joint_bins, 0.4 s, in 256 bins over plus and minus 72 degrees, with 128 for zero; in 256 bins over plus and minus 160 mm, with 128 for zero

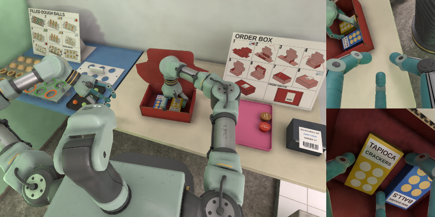R joints 92 6 -95 65 126 -104 3, 583 -7 827, 0 0 -100, 5 100 0, 90, tips 0 -54 147, 45 26 146, -46 26 147. L joints 117 68 -110 109 153 -75 55, 444 238 973, 7 -66 -75, -100 -4 -5, 34, tips 0 25 147, 22 -12 146, -22 -12 146. Torso joints 249. Base. Camera -82 -161 1593, 62 19 -76, 20 -98 -8

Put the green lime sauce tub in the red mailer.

142 134 129 134 145 117 135 122 128 134 128 121 124 128 135 124 128 128 128 128 128 128 128 128 62 128 128 128 128 128 128 128 128 128 128 128 128 128
